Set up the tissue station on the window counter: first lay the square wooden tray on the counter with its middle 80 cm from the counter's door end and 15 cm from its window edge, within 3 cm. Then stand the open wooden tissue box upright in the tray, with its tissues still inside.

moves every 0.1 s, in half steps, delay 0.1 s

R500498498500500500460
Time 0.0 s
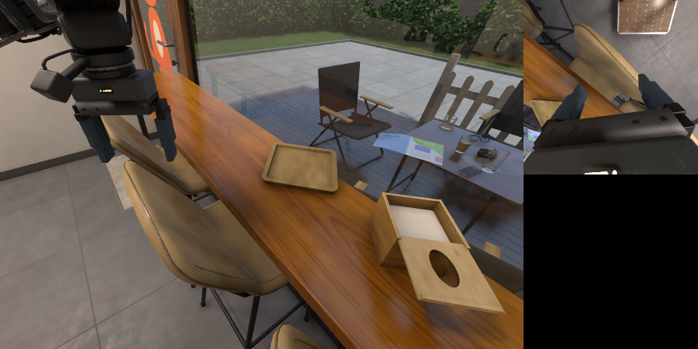C538 R455557332504600496400503497094e389509397

R510500503500498500460
R526504511500496500460
R547508518499490496500
R564512526499480494460
R571514531501470492461
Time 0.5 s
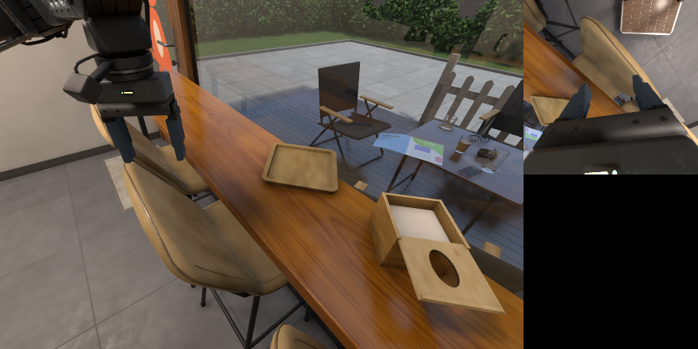C538 R462559335505600495400505492071e391510396

R570514529501466490500
R568512527499464490500
R566514527499462490500
R566514529500462488500
R564514530500464488500
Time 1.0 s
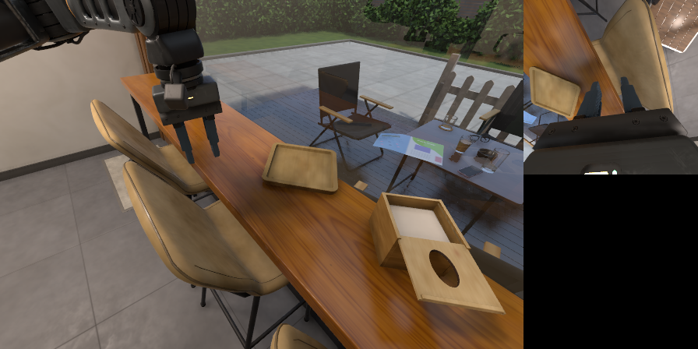C538 R481564344513599498409511461036e397512395

R564516528499464490500
R564516528499464490500
R564518528501462490500
R564518528501462490500
R564518528498464488500
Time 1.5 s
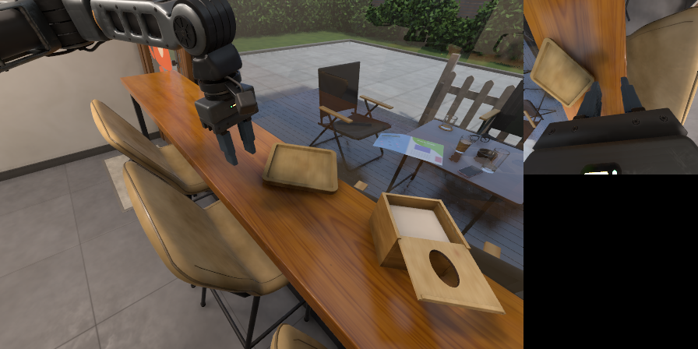C538 R498569352522598503428518433036e405514393

R563520530498464488500
R560522528501464490500
R560524528501464490500
R560526526501464490500
R558530529499464490500
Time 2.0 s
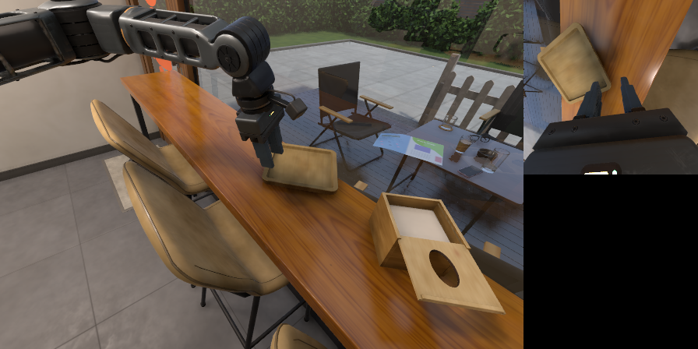C538 R515576360528595510455522413036e414519389

R558538527499466490500
R556548529499472492500
R547548522501482494500
R530542514e521538489
R515526506e509528495
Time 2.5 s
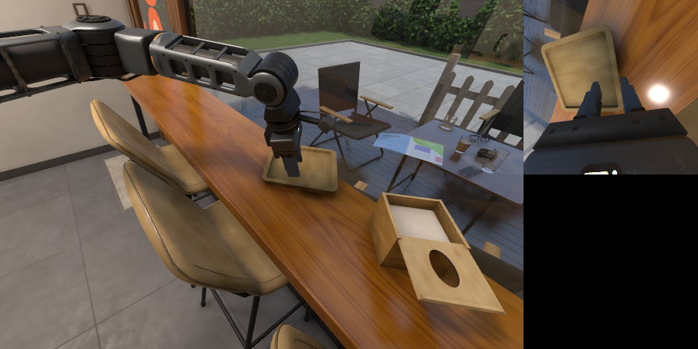C538 R528586367530594516478524405036e424526384

Re502512500
hold
hold
hold
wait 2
R496494497
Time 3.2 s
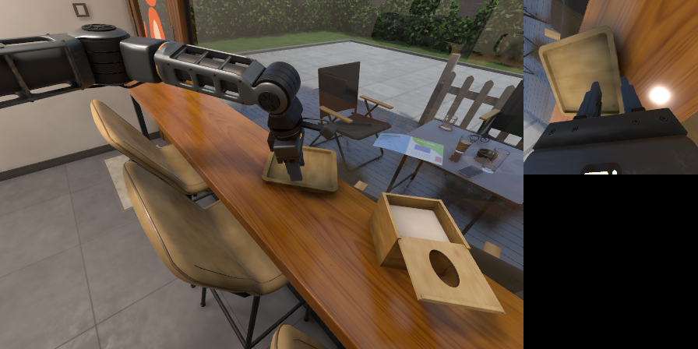C538 R530590367531594517479524405036e426529384

R496492497
hold
hold
hold
R505510495
R513524490
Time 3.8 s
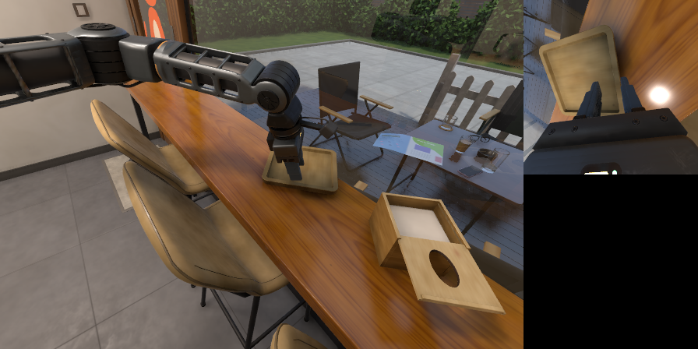C538 R530590367531594517479524405036e425529384

R513536490
R509540493
R504534497
R502524498
R500510498
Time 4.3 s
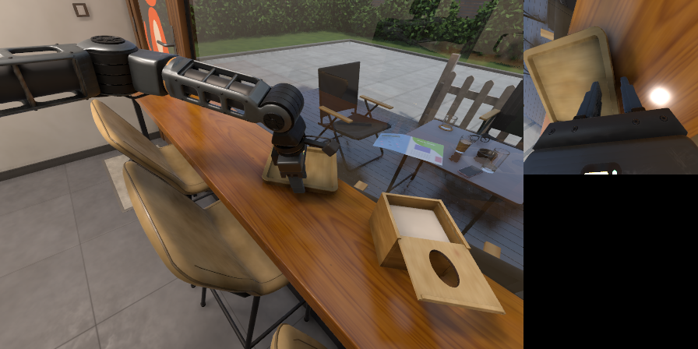C538 R532600366530594517479524405036e428534382

hold
R498496498500500498464
hold
R498496500500500500500
hold
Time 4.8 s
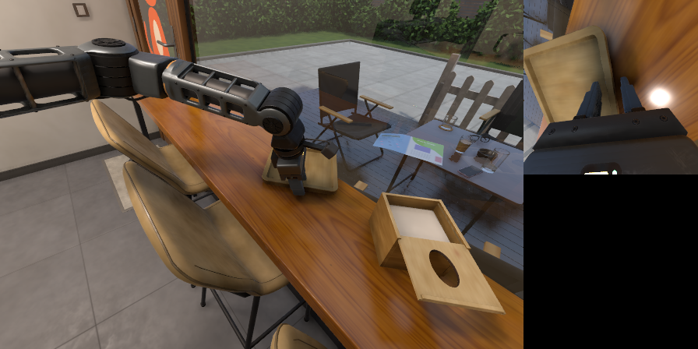C538 R533601366531593517479524405033e428535382

hold
hold
hold
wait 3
R498478498
R494462503
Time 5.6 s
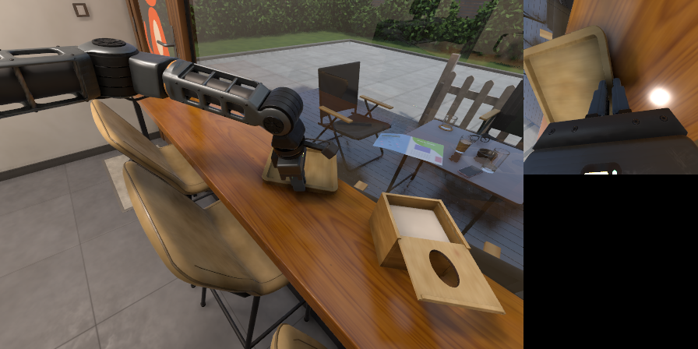C538 R533601366531594517479524405012e428535382

R477450523502494500500
R458452546502486500500
R440460564502474500500
R431474574500466500500
R426486580500462500500
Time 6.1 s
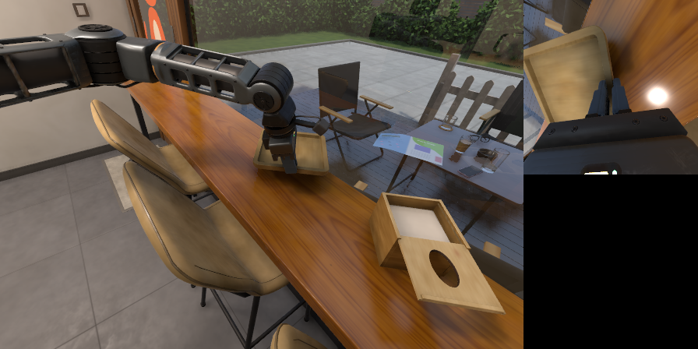C538 R525591375529594520489524404012e421529386

R426490580502462500500
R426494580502462500500
R428496580502460500500
R428496580502460500500
R428496578502462502500
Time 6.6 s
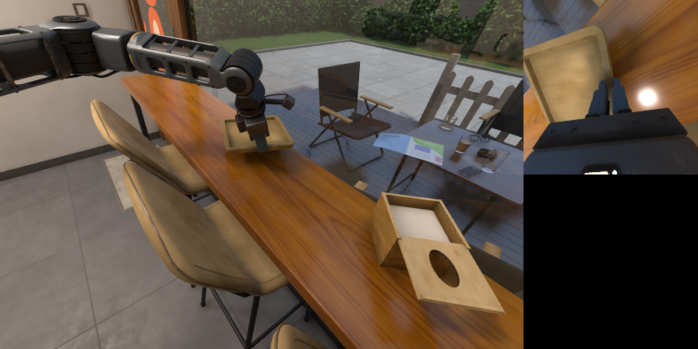C538 R508590394522594527519523405012e405528394

R426498578502462502500
R426502578502462502500
R431504574502468500500
R440510564500476500500
R456514546500486500500
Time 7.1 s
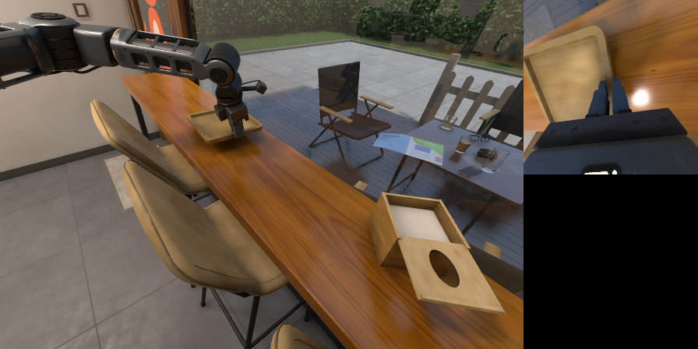C538 R488591417510594534553524419012e392527398

R471516528
R487510512
R496502503502500502500
hold
hold
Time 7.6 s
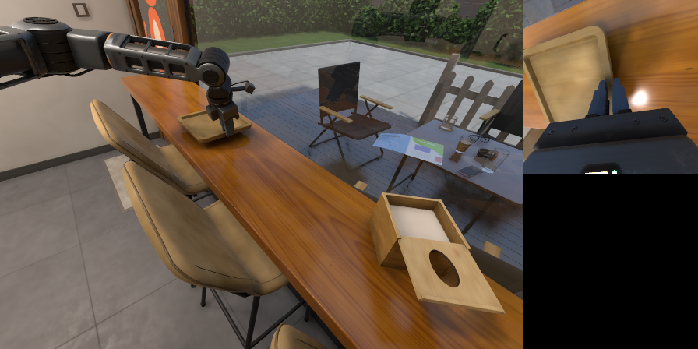C538 R481595425508594533558523422012e387530399

hold
hold
hold
R501494496502500502500
hold
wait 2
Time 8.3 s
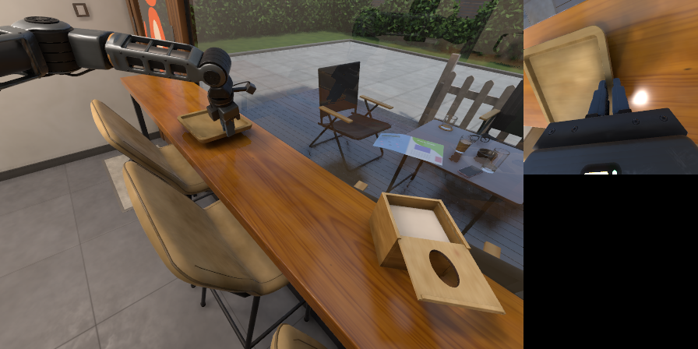C538 R481595424507594534558524422012e387529399

R500508498
R500522498502498500500
R500526498
R500520498500498500520
R500510498
hold
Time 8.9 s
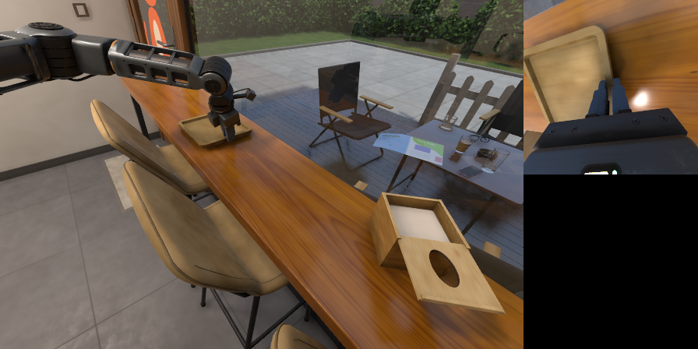C538 R481600424507594534559524423012e388532399

hold
hold
hold
hold
hold
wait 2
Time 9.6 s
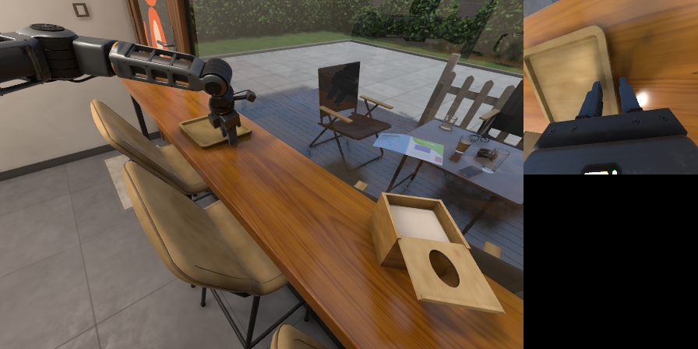C538 R482601424507594534559524423032e388533399

R498496500
hold
hold
hold
R498480498500500500508
R499460496
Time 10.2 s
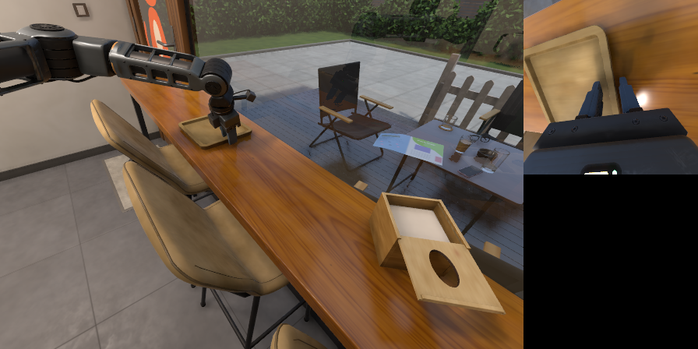C538 R481600424507594534559524423032e388532399

R505434493500502500500
R514420484500504500500
R532416469498508498500
R550424453497512496500
R568438438497516492500
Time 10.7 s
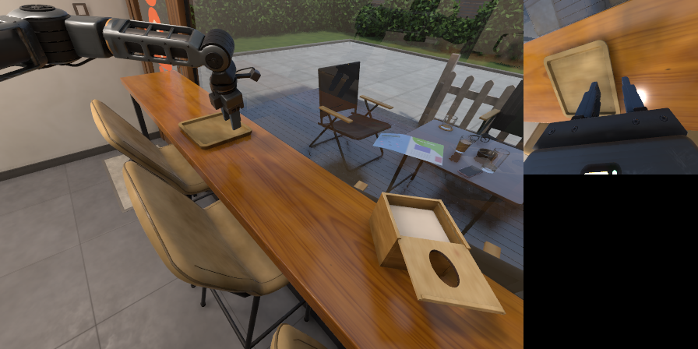C538 R485585422508594534557523421040e390524398

R577454429495520493500
R581468425495522493500
R583478424495524491500
R583484424495524491500e558512480
R585488424495524491500e560516478
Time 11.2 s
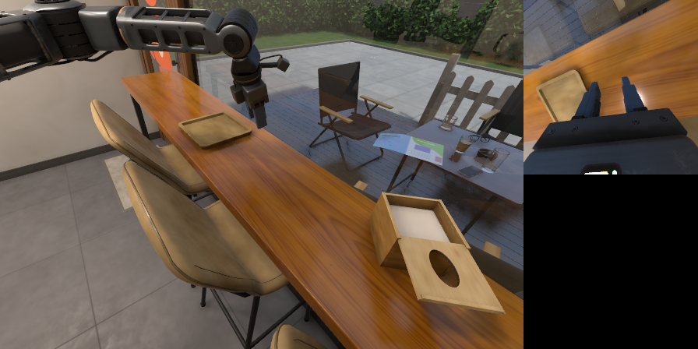C538 R507574402521594526541516410040e403520395

R584490422497522490500
R584490422497522490500
R582492422495524491500
R582490422495524491500
R582490422495522491500
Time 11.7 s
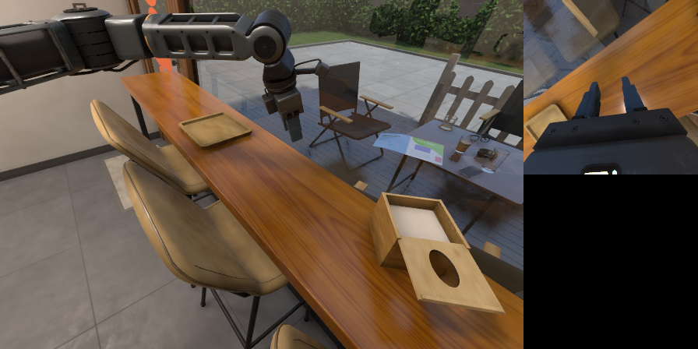C538 R529572382533593516523509403040e419523387

R582490422495522491500
R582490422494522489500
R582488422496524488500
R582490422497524490500
R580490423495522491500
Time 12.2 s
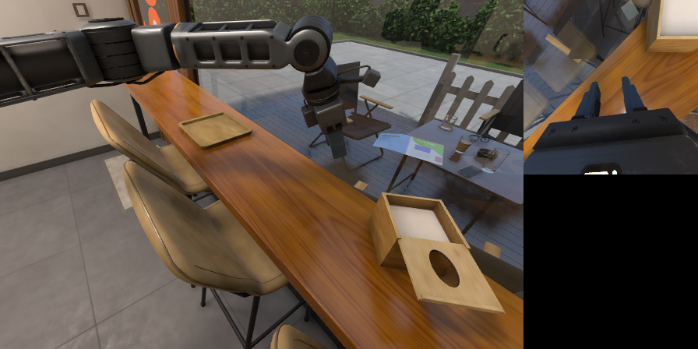C538 R549571364542591506505504400040e436525376

R580492421495522491500
R580492423497520490500
R577498427497516492500
R568502436497512494500
R548508453
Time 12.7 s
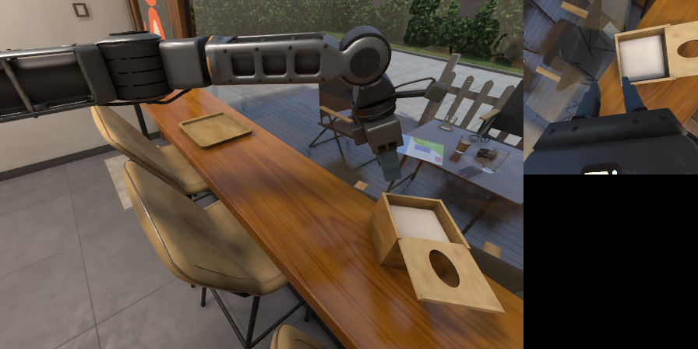C538 R572571343548587493485500401040e453527357

R528512470
R510508487
hold
R498496500
hold
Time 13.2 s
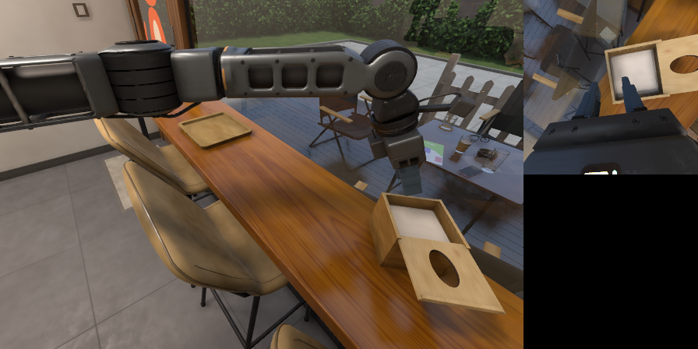C538 R578573337549587492483500401040e459528346

R498496498
hold
hold
hold
R496494499
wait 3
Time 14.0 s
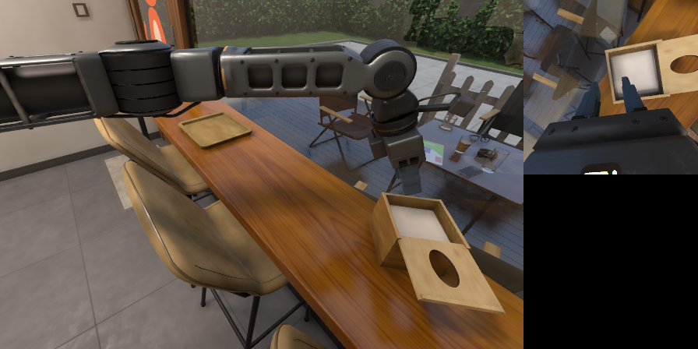C538 R578573338549587492484500401040e459528346

R498510498
R500524498500500502500
R502534500
R502532498500500502500
R500528498
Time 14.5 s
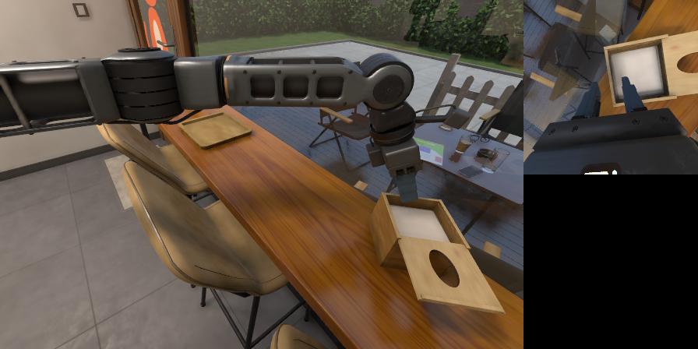C538 R579579338548587492484500401040e460530344

R499520496
R498508498
hold
hold
R498494498500500500460
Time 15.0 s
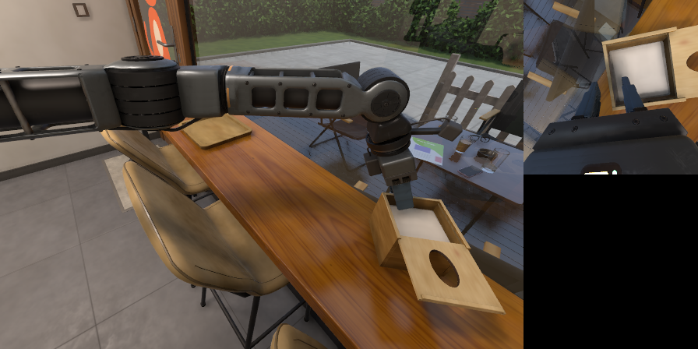C538 R579583338548588492484500401040e460533343

hold
hold
R498496498
hold
hold
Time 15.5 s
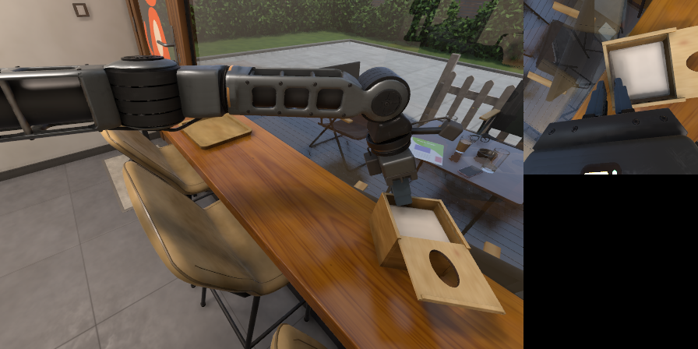C538 R579583338547588492484500401013e461533343

hold
hold
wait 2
R498478498
R494460501
R478442515
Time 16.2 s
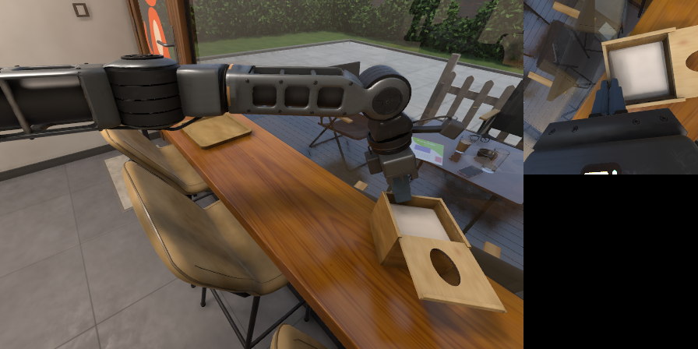C538 R579581338547588492484500401005e461533343

R454440536500496500500
R433448557500492498500
R418464567498490498500
R411480576498486500500e419502602
R411488576498482500500e419506589
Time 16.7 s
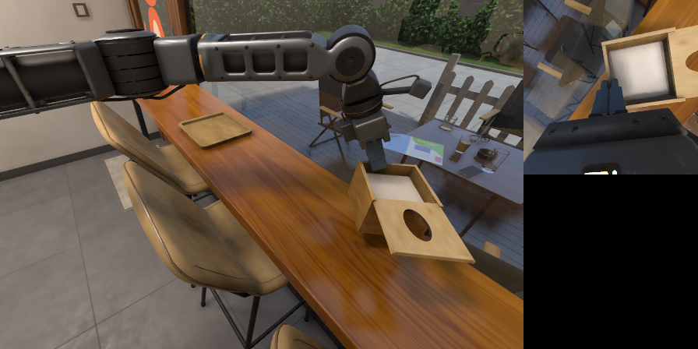C538 R565570351548587495489500401005e449527362

R411494576498480500500
R410494579498480500500
R409494577498482500500
R409496577500482500500
R409496577500480500500
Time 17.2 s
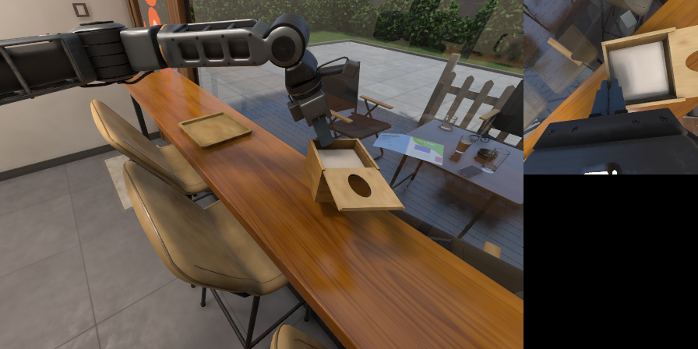C538 R542569371548587503507500400005e427528382

R411496576498480500500
R412496578498482500500
R412496578498482500500
R411496576500480500500
R413496576500480500500
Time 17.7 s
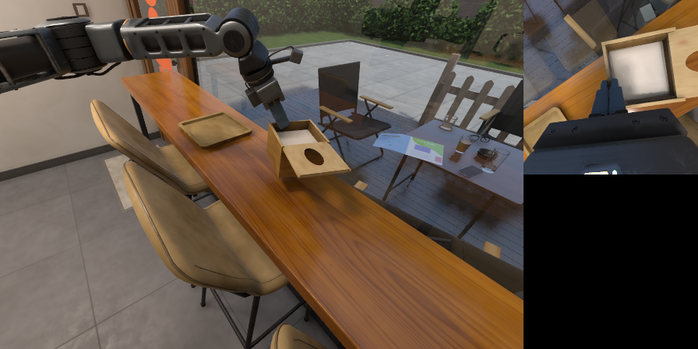C538 R519569392547588511524500403005e404528394

R413496576500482500500
R411494576498482500500e418512519
R411494574498480500500
R411496576500480498500
R413496576500482498500
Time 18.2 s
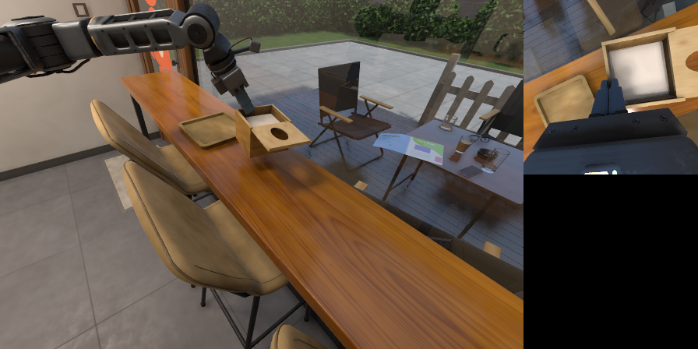C538 R498569411544588518539500408005e383529400

R411496576500482500500
R413494576500480500500
R413494576500480500500
R413496576500484498500
R413498574500486498500
